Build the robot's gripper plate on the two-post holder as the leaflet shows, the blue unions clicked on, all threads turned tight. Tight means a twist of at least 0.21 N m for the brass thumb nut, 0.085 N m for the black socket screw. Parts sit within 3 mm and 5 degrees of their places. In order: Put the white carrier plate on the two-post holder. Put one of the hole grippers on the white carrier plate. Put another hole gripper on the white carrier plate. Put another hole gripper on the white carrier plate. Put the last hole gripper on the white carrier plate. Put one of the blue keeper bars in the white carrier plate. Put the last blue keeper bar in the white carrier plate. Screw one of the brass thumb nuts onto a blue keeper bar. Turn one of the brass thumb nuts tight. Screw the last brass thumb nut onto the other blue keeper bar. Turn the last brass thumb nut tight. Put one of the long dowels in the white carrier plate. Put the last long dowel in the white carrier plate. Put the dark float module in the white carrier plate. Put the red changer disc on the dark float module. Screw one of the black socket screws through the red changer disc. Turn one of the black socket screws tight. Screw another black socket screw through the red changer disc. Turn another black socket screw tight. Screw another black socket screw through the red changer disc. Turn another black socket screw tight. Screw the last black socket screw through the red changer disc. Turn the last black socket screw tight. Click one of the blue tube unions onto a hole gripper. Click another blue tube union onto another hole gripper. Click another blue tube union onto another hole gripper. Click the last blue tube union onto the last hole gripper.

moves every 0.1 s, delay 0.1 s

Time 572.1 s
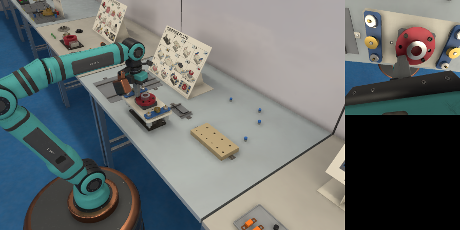C536 R458682534501600500580499439000

hold
hold
R499500500
R499497500500497500500
R499496500500477500500
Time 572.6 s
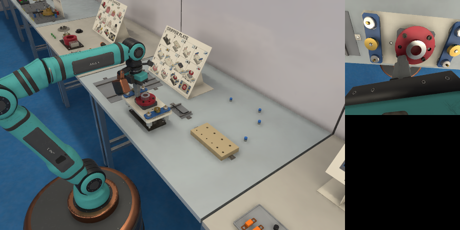C536 R458682534500600500579500438000

R499496500500455500500
R499497500500436500500
R500498500500427500500
R500499500500423500500
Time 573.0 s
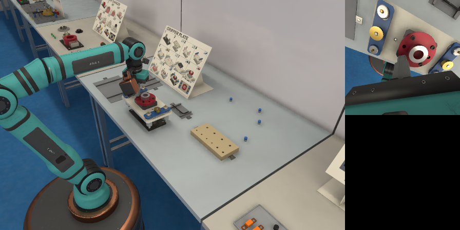C536 R458681534500600500599500488000

R499499500500421500500
R499499500500421500500
R499499500500421499500
R499499500500421499500
